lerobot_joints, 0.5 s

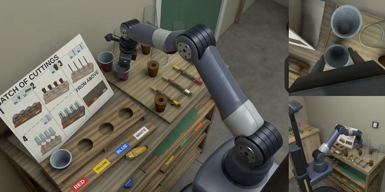R joints 3 60 50 9 62 -47, 698 -3 70, 15 13 -98, 64 -77 -1, 74. Torso joints 492. Base. Camera -55 625 1139, 43 -44 -79, -71 -71 1
{"j1.pos": 3.1, "j2.pos": 60.0, "j3.pos": 50.4, "j4.pos": 9.1, "j5.pos": 61.5, "j6.pos": -46.8, "grip.pos": 67, "t1.pos": 492.2, "forward.pos": 0.0, "left.pos": 0.0, "turn_left.pos": 0.0}

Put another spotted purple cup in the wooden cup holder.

{"j1.pos": 3.0, "j2.pos": 58.5, "j3.pos": 50.8, "j4.pos": 9.0, "j5.pos": 62.7, "j6.pos": -46.5, "grip.pos": 62, "t1.pos": 492.3, "forward.pos": 0.2, "left.pos": -0.1, "turn_left.pos": 0.0}
